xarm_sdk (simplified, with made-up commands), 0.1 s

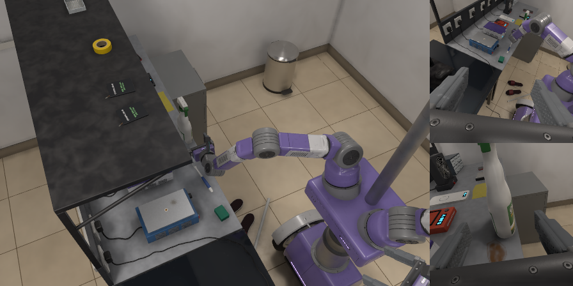R 475 -612 120, 0 -97 -26, -100 0 0, 94. L 340 273 570, 30 -82 -49, -94 -34 -1, 94. Camera 852 386 1497, -26 -55 -80, -90 43 1
right.set_servo_cartesian([474.8, -611.9, 119.8, 179.3, -75.1, -89.1])
right.set_gripper_position(850)
left.set_servo_cartesian([340.5, 273.4, 570.2, -178.5, -60.8, -71.7])
left.set_gripper_position(850)

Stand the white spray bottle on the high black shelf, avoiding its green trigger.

right.set_servo_cartesian([475.5, -622.1, 111.8, 179.6, -75.0, -89.1])
left.set_servo_cartesian([340.5, 273.5, 570.1, -178.5, -60.8, -71.7])
